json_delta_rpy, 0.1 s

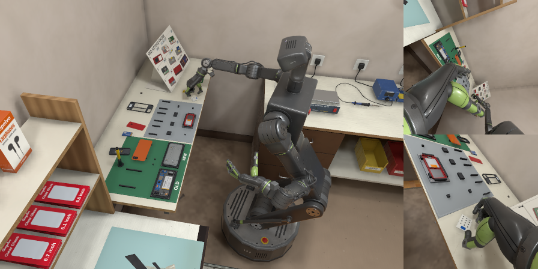R 622 -238 23, -8 6 -100, 62 78 -1, 29, tips 16 17 107, 16 78 108, 6 43 74, -10 40 66, -22 39 60. L 119 346 267, 57 -77 28, -81 -49 32, 96, tips 15 12 123, 21 -106 124, 4 -106 125, -13 -107 122, -28 -104 102. Base. Camera -53 1158 1193, 29 -65 -70, -91 -42 2

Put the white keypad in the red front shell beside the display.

{"right": {"position": {"x": -0.7, "y": 1.7, "z": -6.7}}}
